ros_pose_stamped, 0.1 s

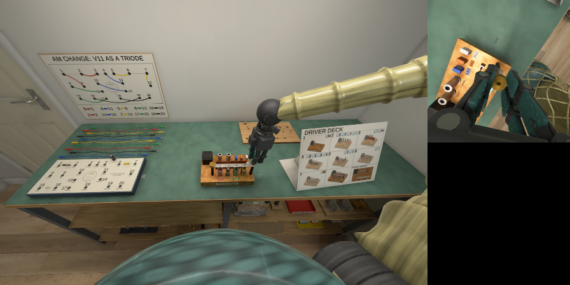R 500 -275 174, -1 0 -100, -100 -4 1, 21. Base. Camera 130 -16 679, 69 -13 -71, -19 -98 0
pose: {position: {x: 0.4999, y: -0.2753, z: 0.1744}, orientation: {x: 0.722, y: -0.692, z: -0.003, w: 0.001}}
gripper: {position: 0.0207}
base: {forward: 0.0000, left: 0.0000, turn_left: 0.000}

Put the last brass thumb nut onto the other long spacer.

pose: {position: {x: 0.5014, y: -0.2740, z: 0.1681}, orientation: {x: 0.722, y: -0.692, z: -0.003, w: 0.001}}
gripper: {position: 0.0002}
base: {forward: 0.0001, left: 0.0001, turn_left: 0.000}
